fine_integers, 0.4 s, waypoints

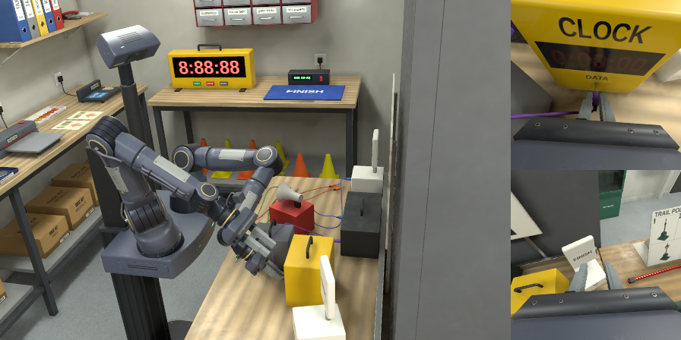R 505 -360 1151, 81 -14 -57, -17 -98 0, 32. L 467 -112 854, 74 0 -67, 0 -100 0, 13. Base. Camera 810 -1457 1957, -25 86 -45, 97 24 -8
50494,-36043,115069,27084,-2386,14136,3209,46689,-11212,85447,-28723,35,-12654,1267,0,0,0

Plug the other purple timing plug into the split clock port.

50527,-35988,115080,27062,-2326,14084,3209,48580,-11355,85247,-28729,145,-12743,0,-3,-87,0
